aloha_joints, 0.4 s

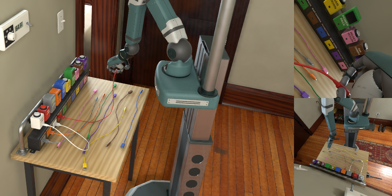R joints 46 38 138 -34 -37, 355 -309 202, -19 -33 -92, 95 -31 -9, 0, tips 18 36 106, 20 56 108, 7 45 62. Torso joints 856. Base. Camera 364 1462 1216, -10 -83 -55, -99 4 11
[0.811, 0.671, 2.402, -0.601, -0.639, 0.00, 0.018, 0.036, 0.106, 0.020, 0.056, 0.108, 0.007, 0.045, 0.062, 0.856, 0.000, 0.000, 0.000]

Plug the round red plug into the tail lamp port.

[0.536, 0.535, 2.445, -0.405, -0.837, 0.00, 0.019, 0.047, 0.101, 0.021, 0.045, 0.102, 0.007, 0.045, 0.062, 0.856, 0.000, 0.000, 0.000]
